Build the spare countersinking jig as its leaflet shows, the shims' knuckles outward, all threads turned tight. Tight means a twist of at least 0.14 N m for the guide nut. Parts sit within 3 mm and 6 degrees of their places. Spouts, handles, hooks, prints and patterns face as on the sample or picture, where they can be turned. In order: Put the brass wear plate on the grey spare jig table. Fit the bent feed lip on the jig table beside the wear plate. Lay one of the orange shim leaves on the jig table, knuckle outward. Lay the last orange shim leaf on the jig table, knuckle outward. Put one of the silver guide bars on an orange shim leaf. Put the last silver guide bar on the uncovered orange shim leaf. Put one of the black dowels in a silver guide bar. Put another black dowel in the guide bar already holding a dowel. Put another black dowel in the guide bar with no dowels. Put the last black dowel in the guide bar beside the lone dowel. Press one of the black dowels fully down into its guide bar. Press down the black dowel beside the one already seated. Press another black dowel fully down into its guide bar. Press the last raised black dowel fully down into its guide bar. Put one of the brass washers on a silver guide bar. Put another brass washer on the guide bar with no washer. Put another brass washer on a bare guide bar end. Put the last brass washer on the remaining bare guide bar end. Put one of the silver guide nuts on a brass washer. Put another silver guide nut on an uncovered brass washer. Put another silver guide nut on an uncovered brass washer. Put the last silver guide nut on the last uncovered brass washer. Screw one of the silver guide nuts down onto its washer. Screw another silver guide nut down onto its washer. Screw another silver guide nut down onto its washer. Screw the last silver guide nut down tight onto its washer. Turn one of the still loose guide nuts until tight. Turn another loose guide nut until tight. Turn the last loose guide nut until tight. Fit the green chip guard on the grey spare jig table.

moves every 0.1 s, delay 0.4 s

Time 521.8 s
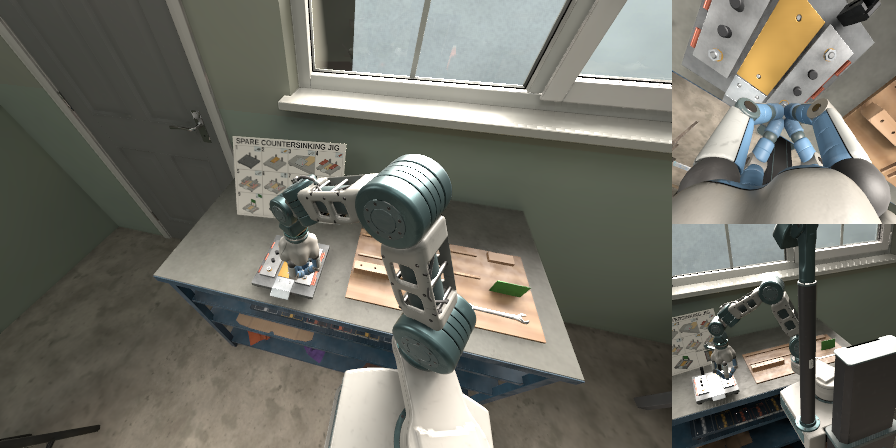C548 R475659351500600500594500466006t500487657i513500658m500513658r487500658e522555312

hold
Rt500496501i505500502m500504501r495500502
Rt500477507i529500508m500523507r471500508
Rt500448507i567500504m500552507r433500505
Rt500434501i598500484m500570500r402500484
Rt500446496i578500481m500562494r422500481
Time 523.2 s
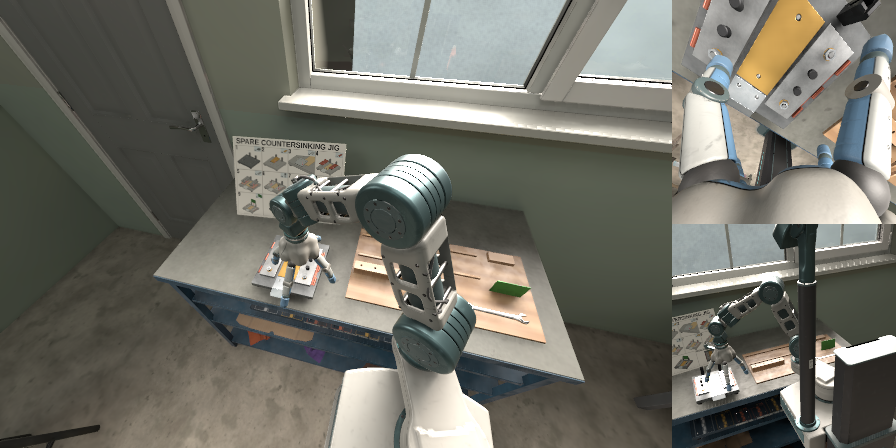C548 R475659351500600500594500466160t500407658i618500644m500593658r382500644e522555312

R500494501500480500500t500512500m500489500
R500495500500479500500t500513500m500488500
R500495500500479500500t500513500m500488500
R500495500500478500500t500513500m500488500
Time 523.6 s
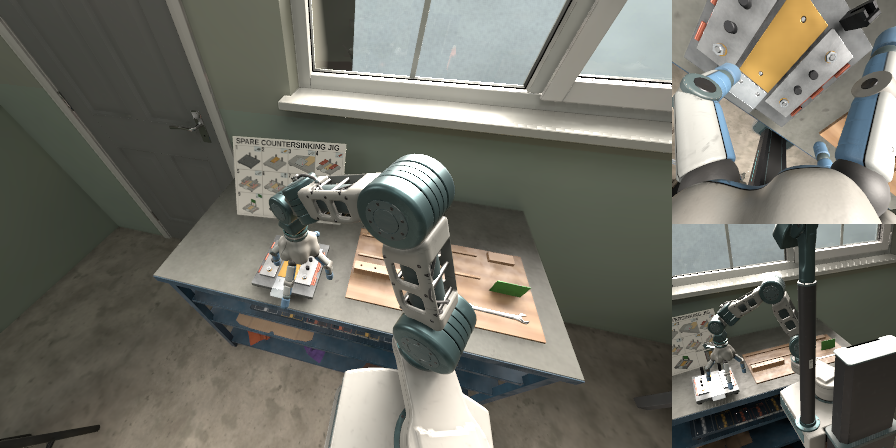C548 R475657351500600500597500475144t500419657i624500639m500582658r377500639e522554311

R500496500500478500500t500512500m500488500
R500496500500479500500t500512500m500488500
R500496500500479500500t500512500m500488500
R500497500500479500500t500512500m500488500
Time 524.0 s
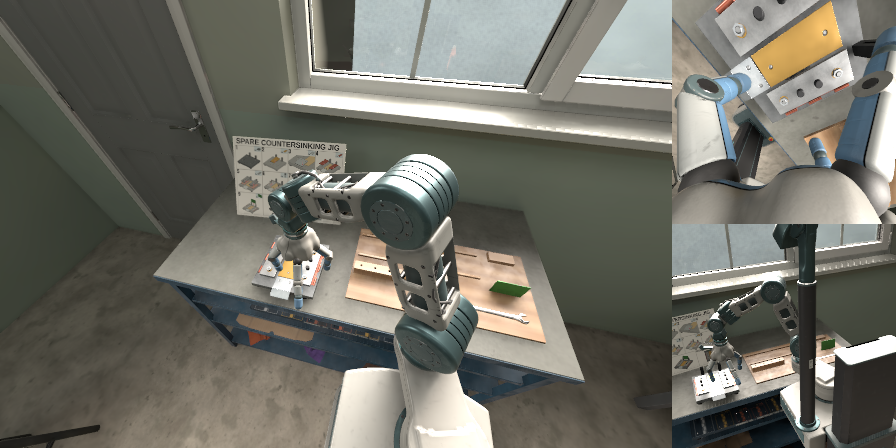C548 R475655351500600500600500506114t500435657i624500638m500568657r376500638e523554311

R500499500500479500500t500512500m500488500
R500502500500479500500t500512500m500488500
R500504500500479500500t500512500m500488500
R501504500500479500500t500512500m500488500
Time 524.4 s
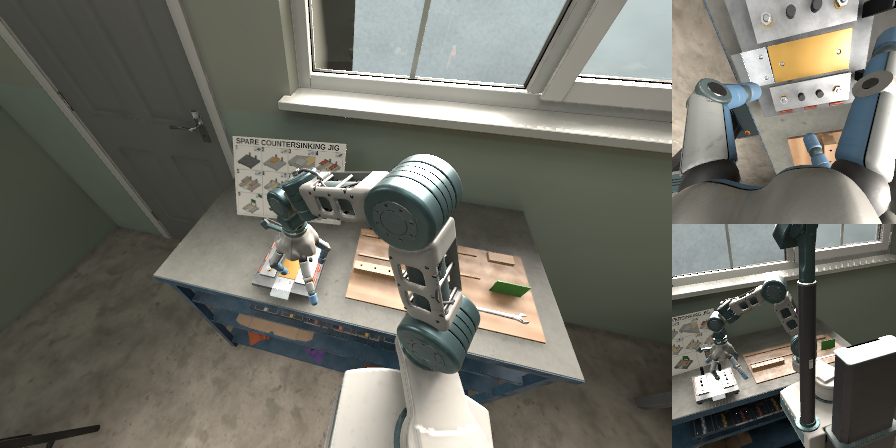C548 R475653351500600500593500538086t500450657i624500638m500555658r376500638e524554311

R501503500500479500500t500512500m500488500
R500503500500478500500t500512500m500488500
R499504500500478500500t500512500m500487500
R500504500500479500500t500511500m500487500
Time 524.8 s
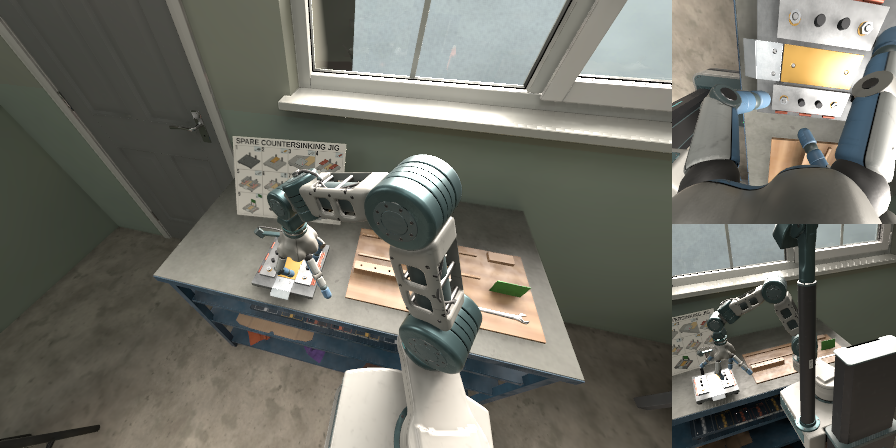C548 R475655351500600500574500568054t500466657i624500638m500539658r376500638e525555311

R501503500500479500500t500505500m500487500
R500503500500479500500m500497499
R500504500500479500500t500509496i499500501m500488494r501500501
R500504500500479500500t500502500i500500499m500496500r500500499e502504503
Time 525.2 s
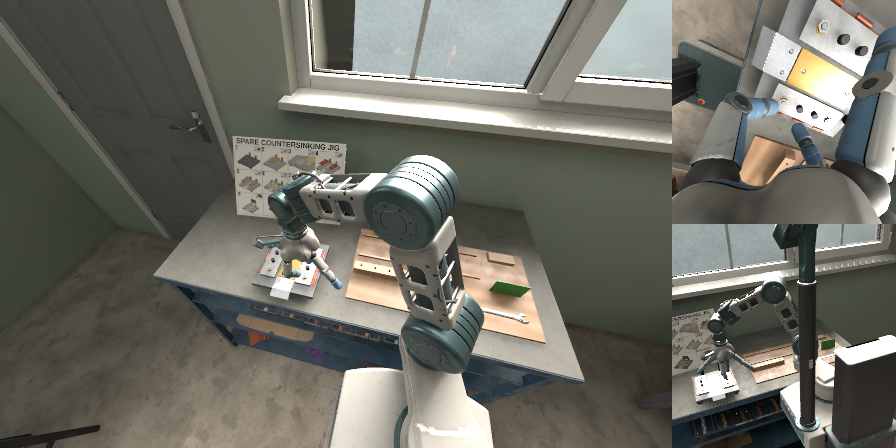C548 R475656351500600500548500588025t500481658i624500638m500525658r376500638e525555312

R500504500499479500500t500507497i499500501m500487495r501500501
R501504500499479500500t500511493i496500504m500479489r504500504
R500504500500479500500t500498501i501500499m500503501r499500499
R500504500500479500500t500501500i498500502m500498499r502500502
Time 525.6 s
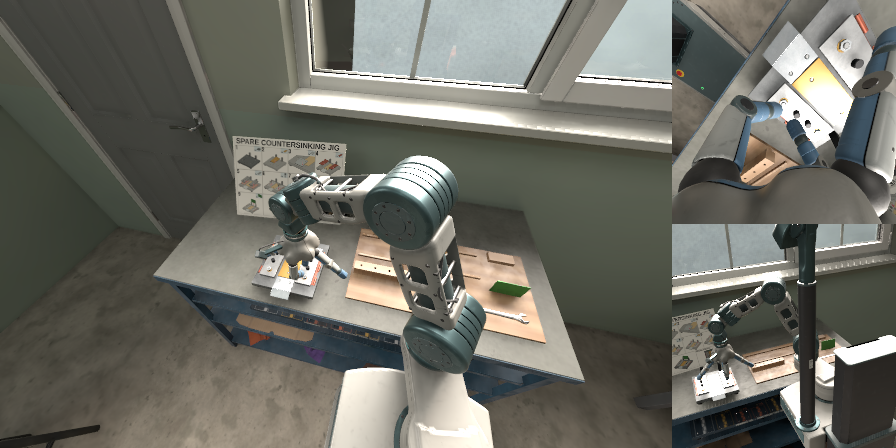C548 R475658351500600500519500598007t500488656i623500639m500514655r377500639e525556313

R500504500500478500500t500497502i495500504m500506503r505500504
R500504500500478500500t500501500i495500504m500500501r505500504
R500505500500479500500t500495503i503500497m500506504r497500497
R501505500500479500500t500496502
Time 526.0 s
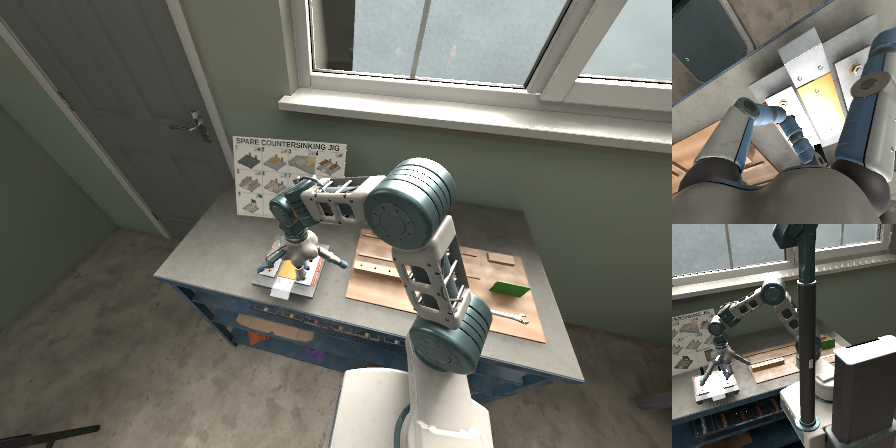C548 R475659351500600500491500600000t500490655i622500640m500508653r378500640e525557313

R500504500500484500500
R500502500
R500501500500498500500
hold
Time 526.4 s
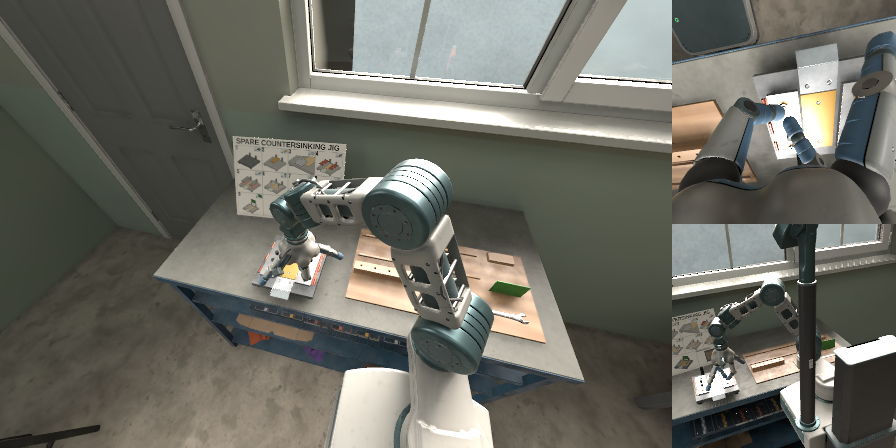C548 R475661351500600500460500592005t500487657i620500641m500512656r380500642e524558314

hold
R500504500
R500509500
R500511500
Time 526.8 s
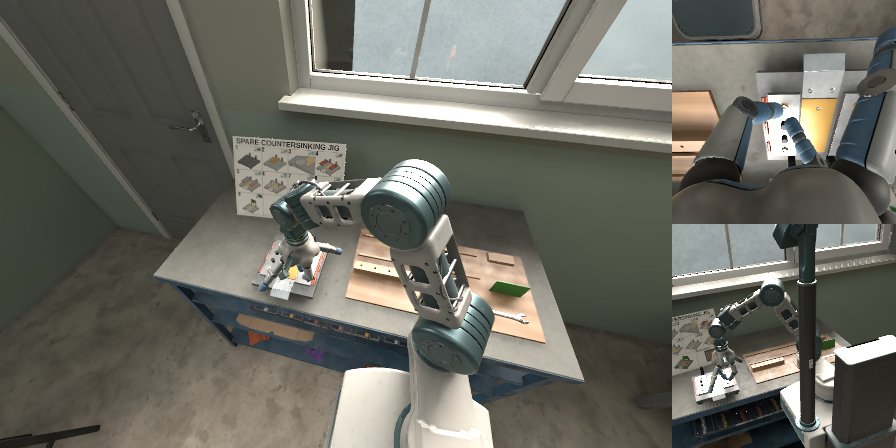C548 R475662351500600500450500586010t500485657i624500638m500514657r376500638e524559314

R500510499
R500506499
hold
hold
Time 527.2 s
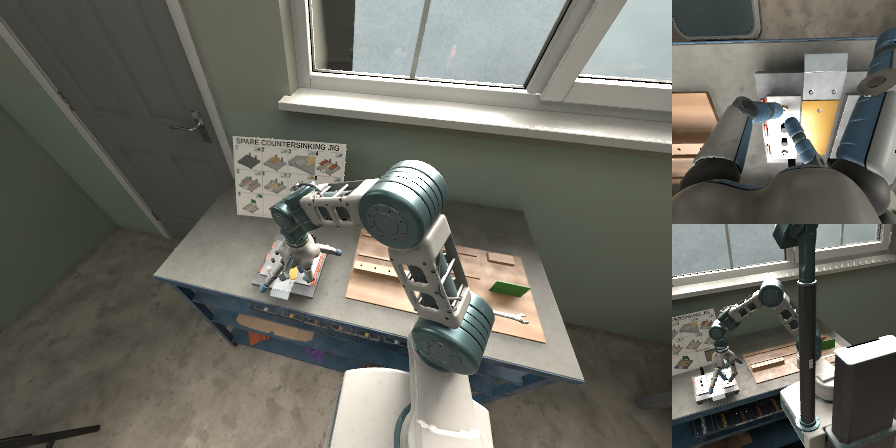C548 R475665351500600500450501587010t500485657i624500638m500514657r376500638e523560315

Rt500504498i500500501m500493497
Rt500505498i497500503m500492496r503500503
Ri495500504r504500504
Ri497500503r505500504
R501501500i498500502r503500502
Ri497500502
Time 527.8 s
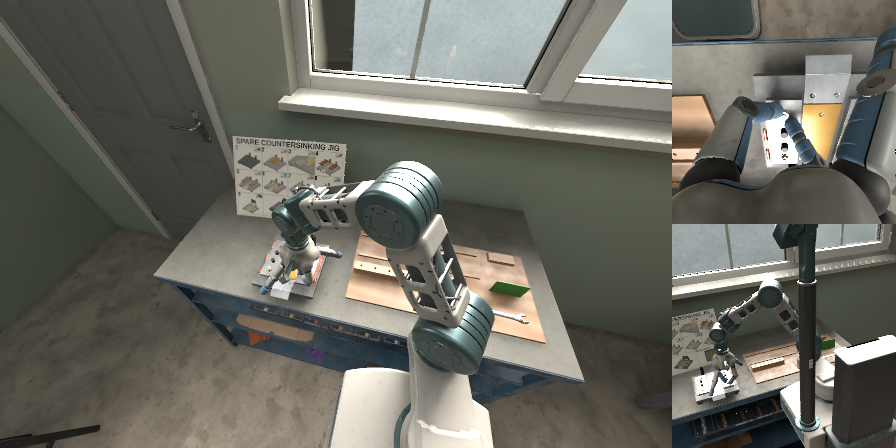C548 R475667351500600500450500587007t500487656i624500638m500513657r376500638e522560316

Rt500502499i498500501m500498499r502500502
Ri499500501m500496499r503500502
Rt500503498i497500502m500495498r503500503
Rt500504498m500494497r503500502
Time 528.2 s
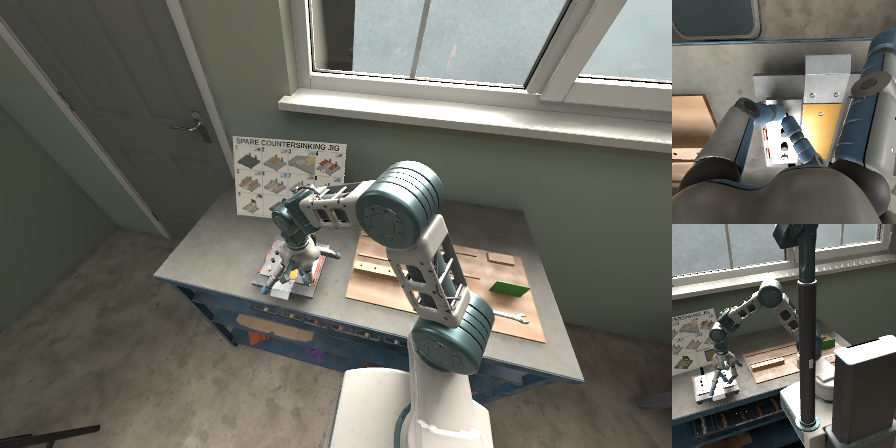C548 R475667351500600500450500587000t500489656i620500642m500508654r381500642e522560316

Rt500504498i496500503m500493496r502500502
Rt500504498i497500502m500492496
Rt500504498m500491495r502500501
Rt500505497i498500502m500490494r499500499
Ri498500502m500489493r499500499
Rt500506497m500488493r503500502
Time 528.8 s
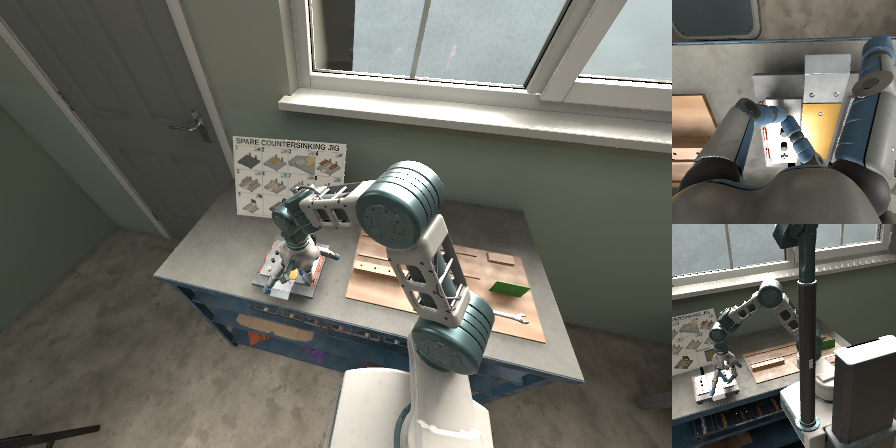C548 R475667351500600500450500587000t500491654i616500645m500508654r384500645e522560316

R501501500500501500500t500507496m500487492
R501501500500506500500t500508496m500486491
R501502500500511500500t500508495i500500499m500485490r503500502
R501502500500513500500t500509494m500484489r503500502
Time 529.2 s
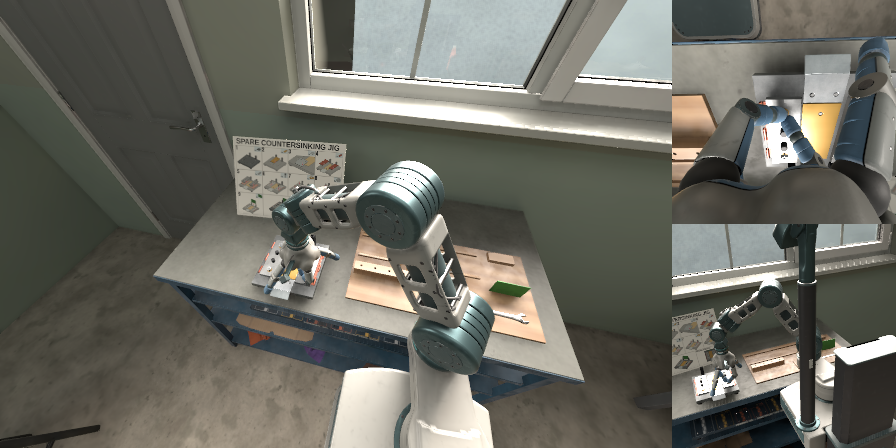C548 R475667351500600500450500587000t500491654i613500647m500507654r385500645e522560316

R501501500500514500500t500510494i499500500m500483488r503500502
R501501500500514500500i496500503m500482488
R501501500500514500500t500511493i496500503m500481487r502500501
R500501500500514500500t500512493i496500503m500480486r502500501
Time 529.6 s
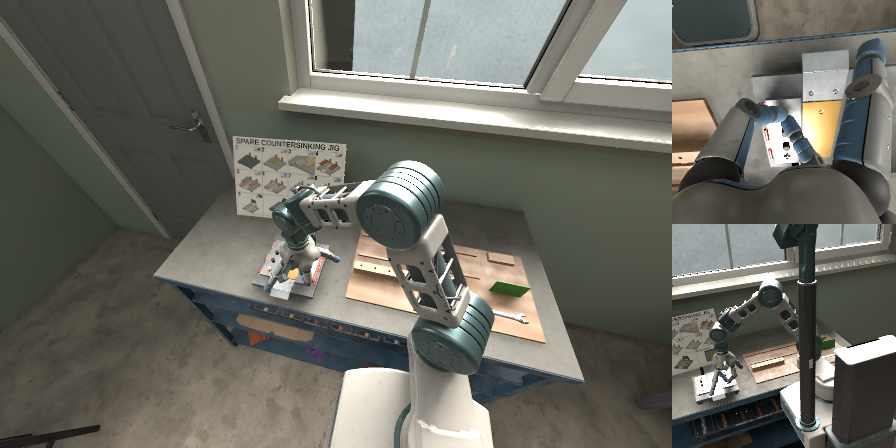C548 R475667351500600500459500591000t500492654i612500648m500507654r389500648e522560316

R500501500500513500500
R500501499500513500500t500513492i497500502m500478485r502500501
R500501499500514500500t500514491m500478484r502500501
R500501500500514500500i497500501m500477483r503500502
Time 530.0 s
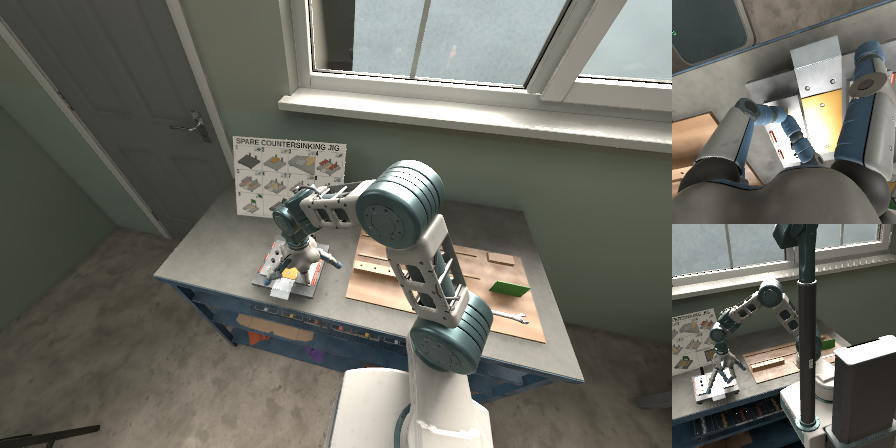C548 R475667351500600500478500598000t500492654i609500650m500507654r391500650e522559315

R500501500499514500500t500515490i498500501m500476482
R500501500499514500500i498500501m500475481r502500502
R500501499500513499500t500516489i498500501m500474480r502500501
R500501499500513500500
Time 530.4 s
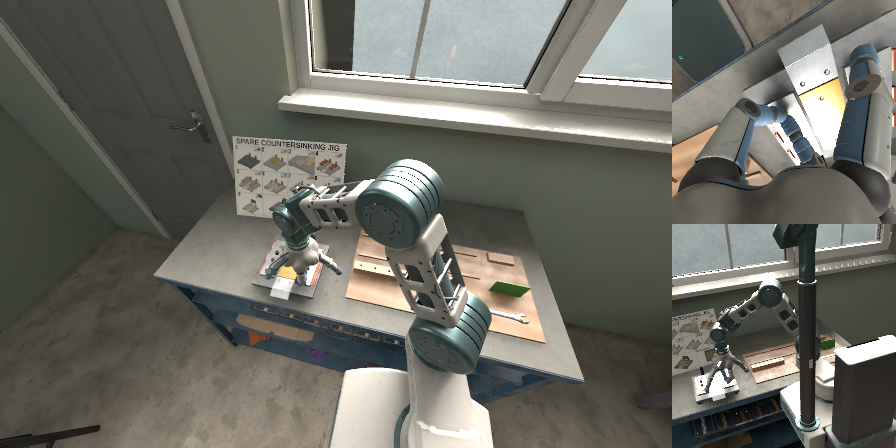C548 R475667351500600500496500600000t500492654i606500651m500507654r393500651e522559315

R500501499500514500500t500517488i498500501m500472478r501500500
R500501499500514500500t500518488i498500501m500472477r502500501
R500501499500513500500t500519487i498500501m500471476r503500501
R500501499500513500500t500519486i498500501m500470475
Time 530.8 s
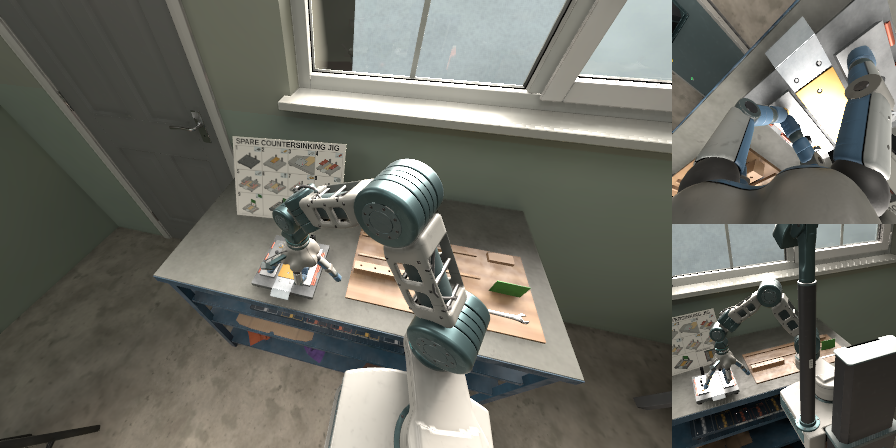C548 R475667351500600500518500598000t500492654i604500653m500506654r396500653e521559315

R500501500500514500500t500520486i498500501m500469474r503500501
R500501499500514500500t500520485i497500501m500468473r502500501
R500501499500514500500
R500501499499513500500
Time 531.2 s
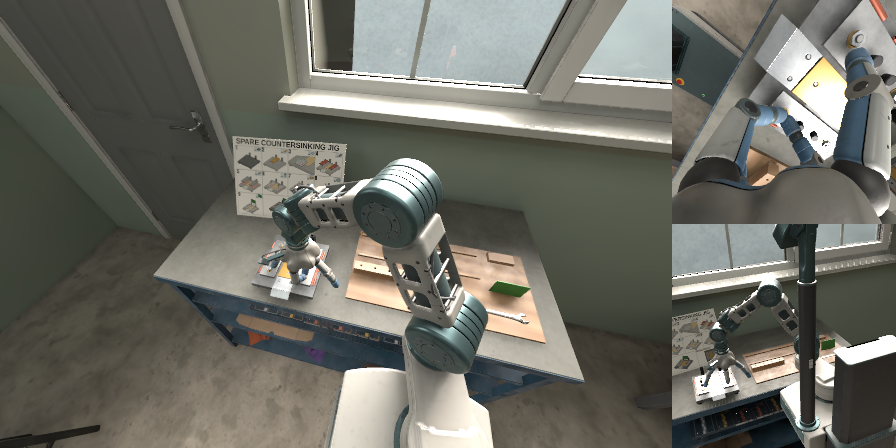C548 R475667351500600500537500593000t500492654i602500654m500506654r399500654e521559315

R500501499499513500500t500521485i499500501m500468472r502500501
R500501499500514500500
R500501499500514500500
R500501499500514500500
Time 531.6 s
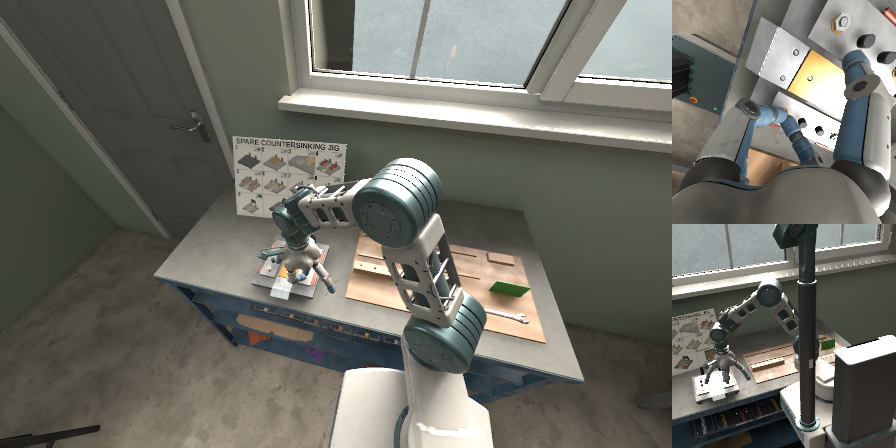C548 R475667351500600501553500585000t500492654i599500655m500506654r401500655e521558315

R500501500500514500500
R500501500500514500500
R500501500500513500500e501502501
R499501500500510500500
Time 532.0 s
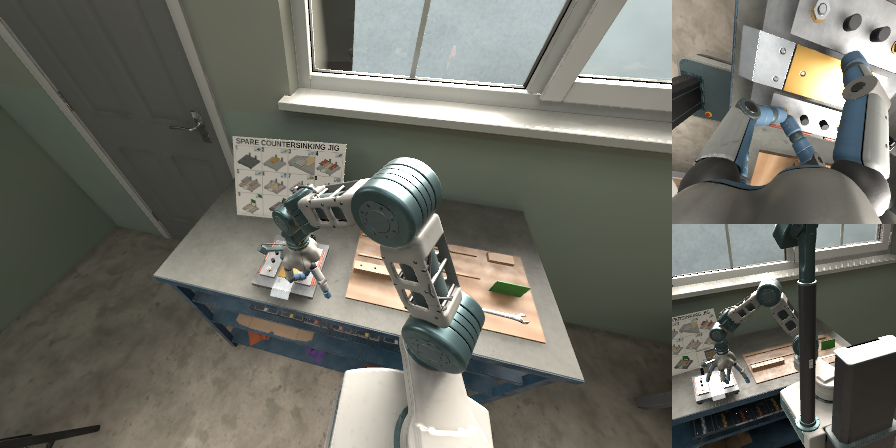C548 R475667351500600500568500573000t500492654i598500655m500506654r402500655e521558315

R499501500500507500500
R499501500500505500500
R500501500500505500500
R500500500500499500500
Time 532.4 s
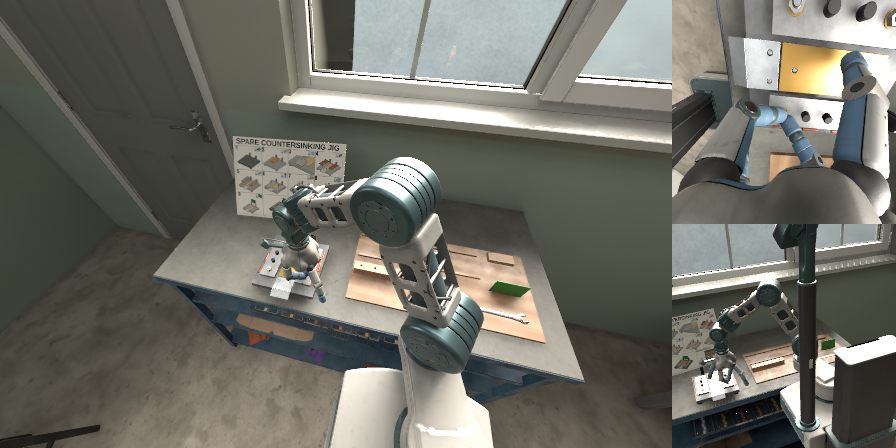C548 R476667351500600500581500558000t500492654i598500656m500507654r402500655e521558315

hold
hold
hold
hold
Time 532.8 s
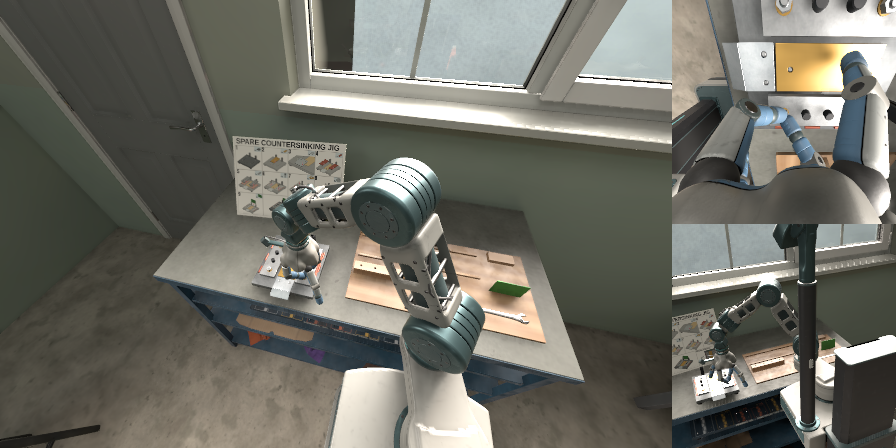C548 R475667351500600500586499551000t500492654i598500656m500507654r402500655e520558315

R500501500500505500500
R500501500500510501500
R500501500500512501500
R499501500500513500500
R499501500500513500500
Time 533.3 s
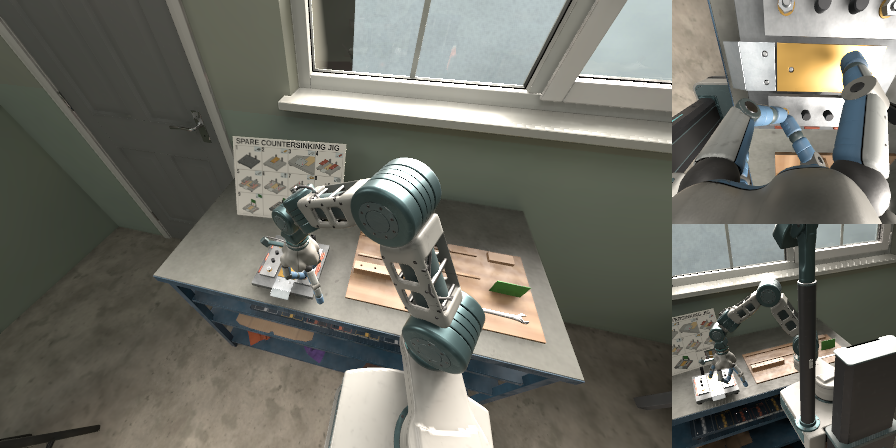C548 R475667351501600500584499554000t500492654i598500656m500506654r402500655e520558315

R499501500500513500500
R499501500500513500500
R499501500500512500500
R500501500500508500500
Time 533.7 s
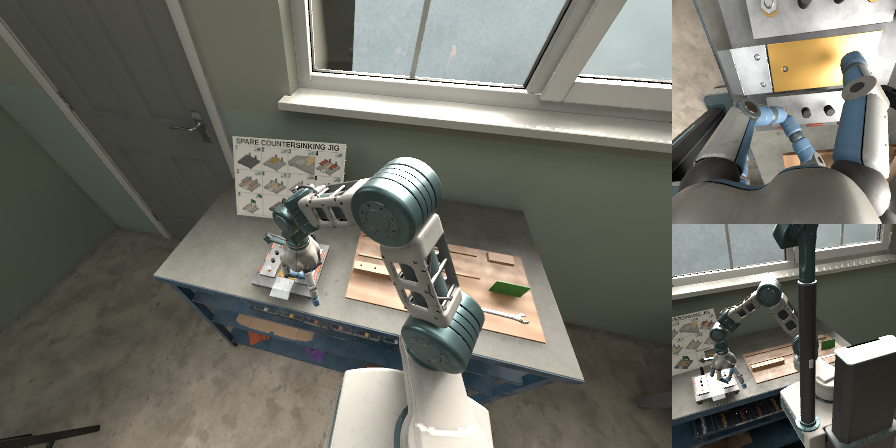C548 R475667351500600500592500540000t500492654i598500656m500507654r402500655e520558315

hold
hold
Rm500468472
Rt500515490i506500497m500476481r493500497
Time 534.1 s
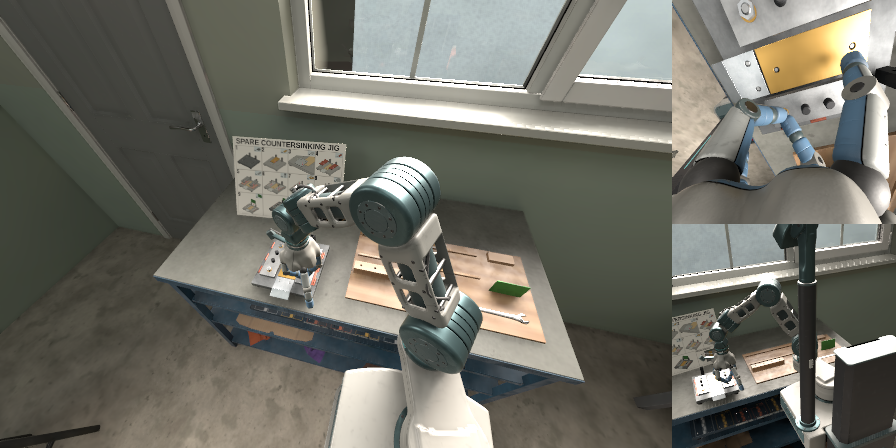C548 R475667351500600500598500522000t500492654i598500656m500507654r402500655e520558315

Rt500503499i516500490m500493496r482500490
Rt500494503i521500486m500506503r479500487
Rt500492504i518500488m500509504r483500488
Rt500491504i511500492m500510504r489500491
Rt500493503i507500494m500510504r492500493
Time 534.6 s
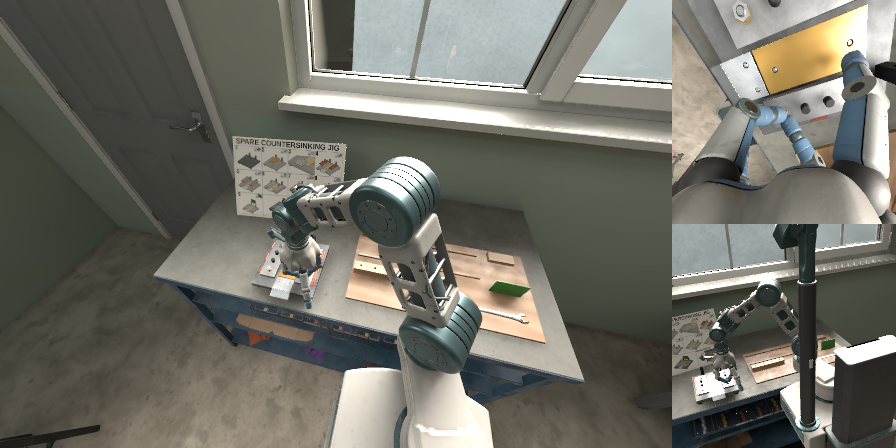C548 R475667351500600500598500521000t500492654i603500653m500507654r397500653e520558315

R500501500t500499501i504500496m500507503
Rt500501500m500501501
R500496500500499500500t500502499m500498499r499500499
R500489500500497500500i501500499
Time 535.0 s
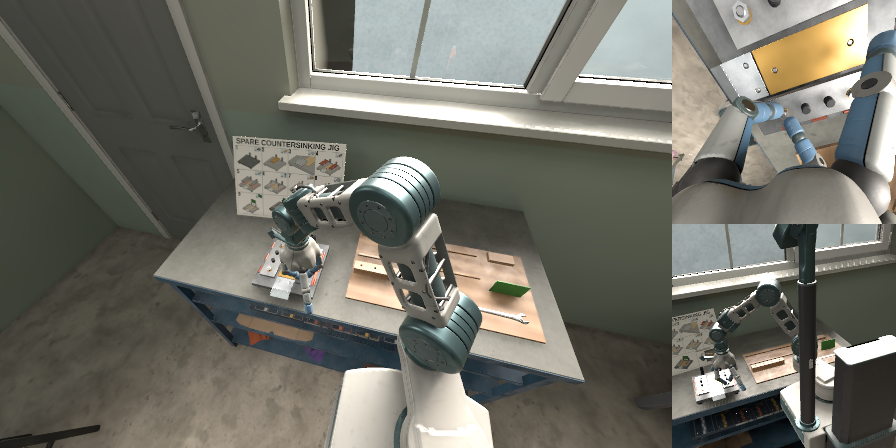C548 R475667351500600500598500521011t500484658i621500641m500514657r380500641e520558315

R500484501500489500500m500498499
R501484502500475500500
R502487504499466500500
R501490506499463500500
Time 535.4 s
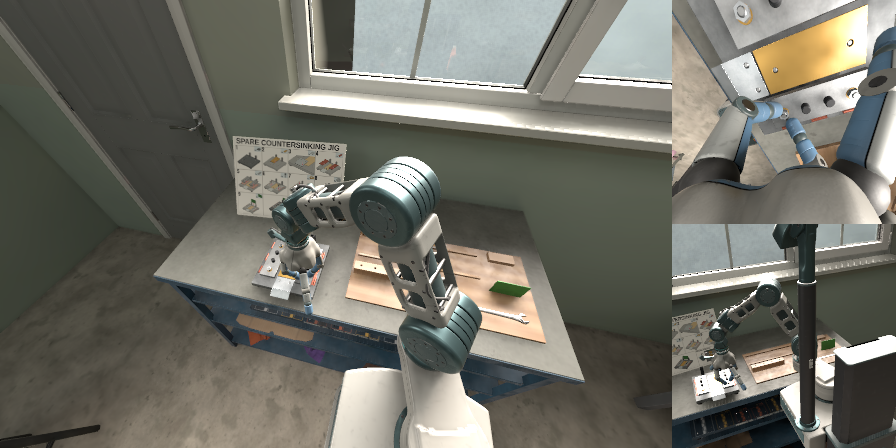C548 R475666351500600500598500522013t500485658i623500638m500517658r376500638e520558315

R501493507499462500500
R502494508499462500500
R503496509499462500500
R503498509499462501500
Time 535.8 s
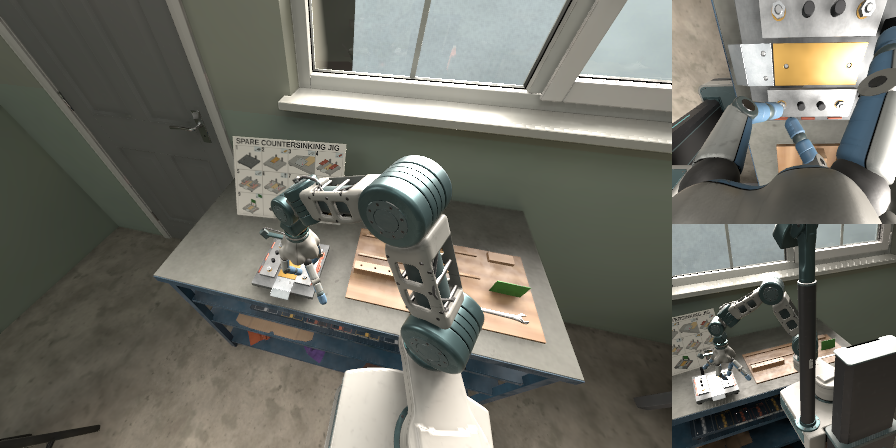C548 R476660352500600500583500556011t500485657i624500638m500515657r376500638e523556314

R502498510500462501500
R502499510500463501500
R502499509499463500500
R502500509499462500500
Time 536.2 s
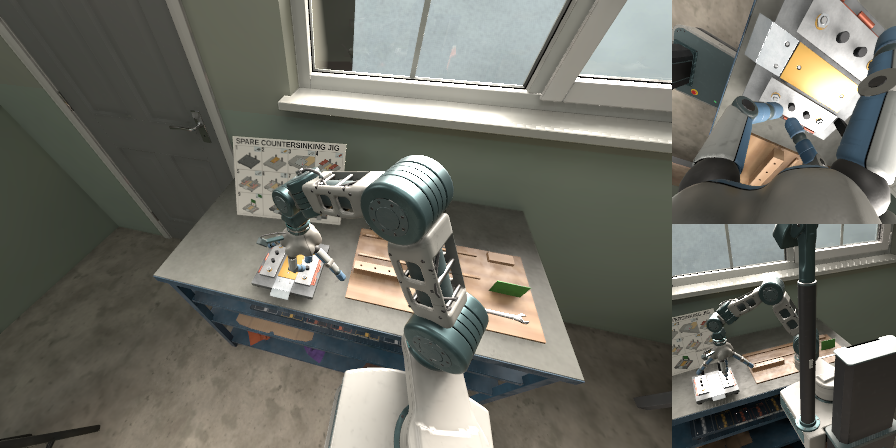C548 R477657356500600498533502594011t500485657i624500638m500515657r376500638e524558316

R503500509500462501500
R503501508499462501500
R502501508499462501500
R502501510499463501500
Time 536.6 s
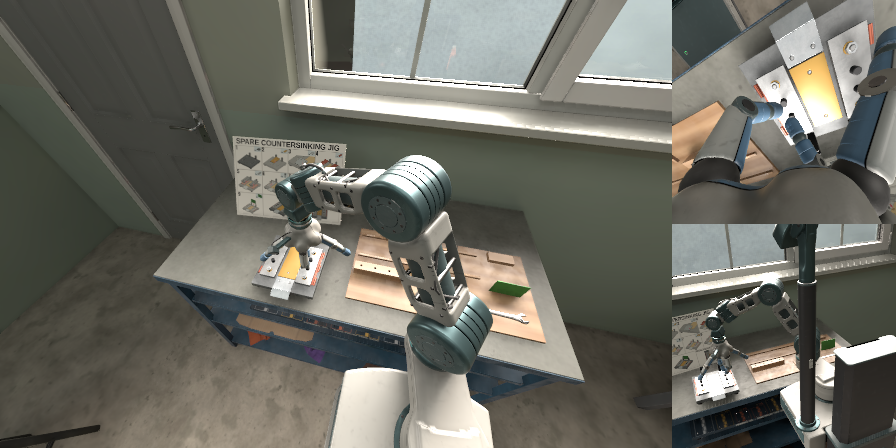C548 R477657360501600498486502599011t500485657i624500638m500515657r376500638e524559317

R502501509500463501500
R502501509500462501500
R502502509499462501500
R503502509499463501500
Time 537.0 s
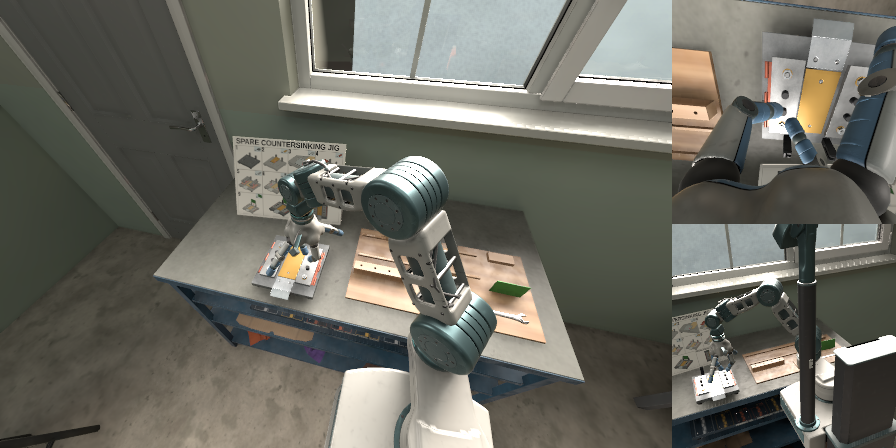C548 R479657364501600496430503571011t500485657i624500638m500515657r376500638e525561321

R503502509499463502500e504507506
R502502509500462502500e503509506
R503503510500462501500
R502504510499462501500
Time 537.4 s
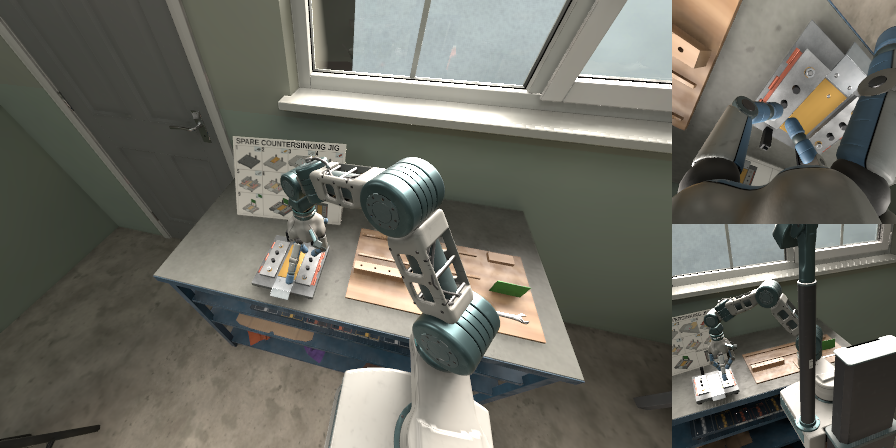C548 R480658368501600496403502524011t500485657i624500638m500515657r376500638e525563323

R502506509499463501500
R502509508499464502500
R502508506500473502500
R501504502500487501500
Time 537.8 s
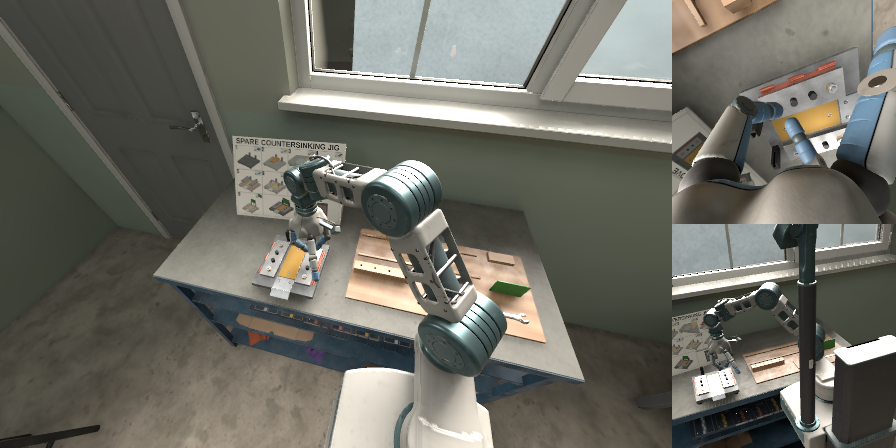C548 R480659371501600495403500475011t500485657i624500638m500515657r376500638e525566325

R500500500
hold
hold
R500505500500500500500
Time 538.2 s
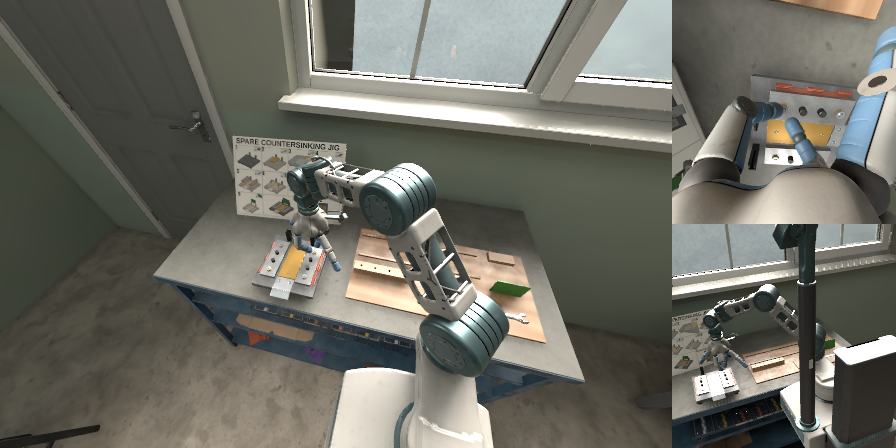C548 R481662374501600495424497435011t500485657i624500638m500515657r376500638e525569328

R500510500
R500512500
R500510500
hold
R500502500
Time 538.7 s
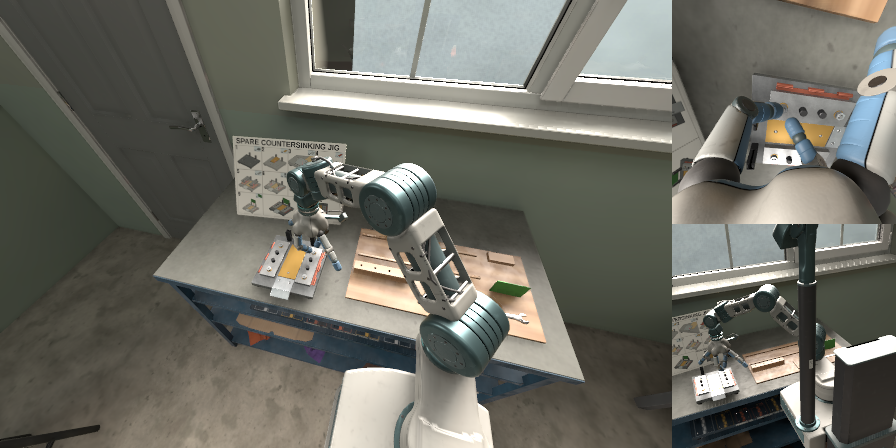C548 R481663374501600495424497435011t500485657i624500638m500515657r376500638e525570329

hold
hold
hold
Rt500504500m500495500
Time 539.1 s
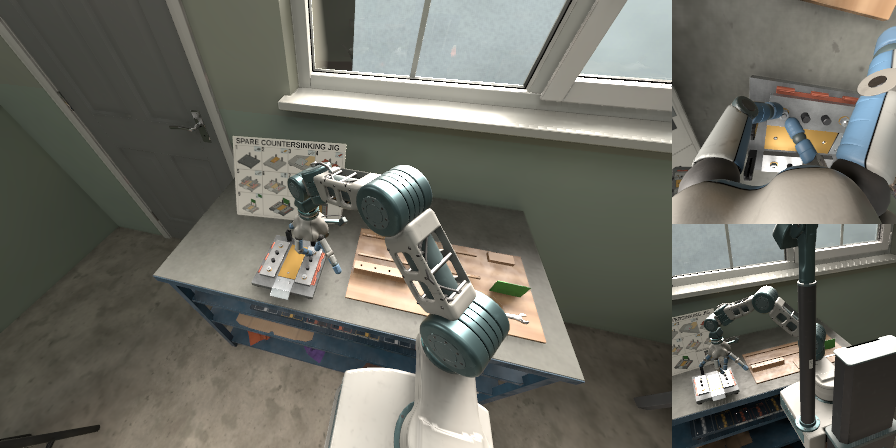C548 R481667374501600495424497435011t500485657i624500638m500515657r376500638e524571329

hold
Rt500500501m500495500
Rt500504497i498500502m500492495r502500502
Ri496500503r504500503
Rt500508497i496500504m500491495r504500504
Rt500506498i496500504r504500504
